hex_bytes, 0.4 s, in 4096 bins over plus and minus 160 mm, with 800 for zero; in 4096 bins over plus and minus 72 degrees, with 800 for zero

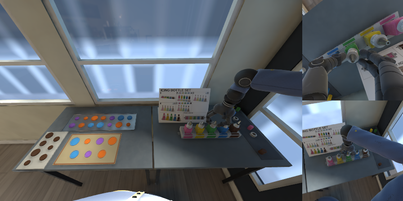R 452 599 432, -1 100 0, -84 -1 54, 36, tips 0 -30 176, 15 29 178, -15 29 178. Base. Camera 1527, 0 66 75, 100 1 0

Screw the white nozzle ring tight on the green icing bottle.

7EB80D80681380B35FC118007F280380080080080080C803800800800
